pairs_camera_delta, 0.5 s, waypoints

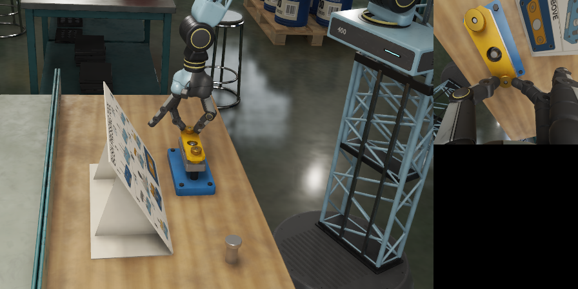R -78 -57 1719, -9 87 48, -96 -20 19, 22, tips 0 -24 175, 30 106 172, 0 22 177, -30 105 172. Camera 928, 9 -87 -49

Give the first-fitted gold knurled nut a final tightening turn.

position x=+1 y=+0 z=-1 rotation rx=-0.7 ry=+6.6 rz=+3.7 grip=-15 thumb thumb_x=+0 thumb_y=+22 thumb_z=-10 index index_x=+0 index_y=+4 index_z=-3 middle middle_x=+0 middle_y=-36 middle_z=-18 ring ring_x=+0 ring_y=+4 ring_z=-3
